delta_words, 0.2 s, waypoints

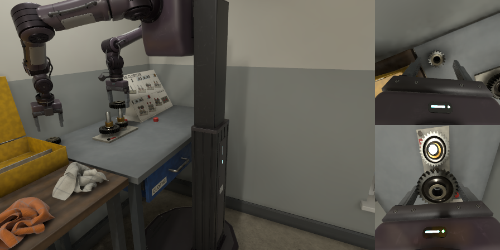R -354 285 1177, 0 100 0, -89 0 45, 98. L -631 346 1014, -16 97 20, 79 0 61, 82. Base. Camera 1237, 0 32 95, 100 1 0

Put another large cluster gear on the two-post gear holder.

R down 3 close 10 L right 0 B500500500
